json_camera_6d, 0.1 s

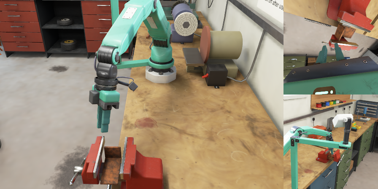R -122 99 768, -12 97 23, 49 26 -83, 26. Camera 647, 0 -85 -53
{"arm": {"position": [-0.122, 0.099, 0.768], "rotation": [0.865, -0.018, 0.502, 0.489, 0.259, -0.833], "gripper": 0.026}}

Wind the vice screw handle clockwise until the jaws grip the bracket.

{"arm": {"position": [-0.154, 0.116, 0.803], "rotation": [0.643, 0.034, 0.765, 0.743, 0.213, -0.635], "gripper": 0.025}}
